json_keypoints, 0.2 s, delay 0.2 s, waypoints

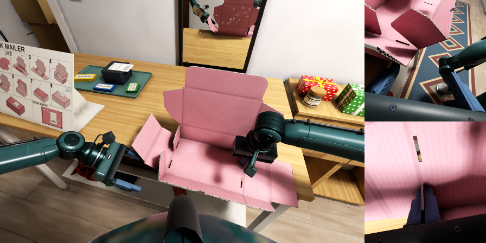R 417 -206 816, 17 -3 -99, 24 97 1, 3. L 368 128 830, -10 -83 -54, -99 12 -1, 84. Base. Head 0 45. Camera 109 1 1313, 71 0 -70, 0 -100 0
{"right": {"points": [396.9, -203.0, 934.5, 414.3, -217.1, 816.1, 419.7, -195.2, 816.4]}, "left": {"points": [379.6, 228.3, 895.1, 316.2, 134.6, 829.5, 419.3, 121.9, 830.4]}, "base": [0.0, 0.0, 0.000], "head": [0.002, 0.783]}

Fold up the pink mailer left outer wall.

{"right": {"points": [396.7, -203.1, 920.8, 413.0, -216.8, 802.3, 417.6, -197.1, 802.4]}, "left": {"points": [381.7, 217.4, 914.2, 316.3, 130.9, 841.1, 419.0, 115.4, 841.3]}, "base": [0.1, 0.2, 0.000], "head": [0.005, 0.783]}
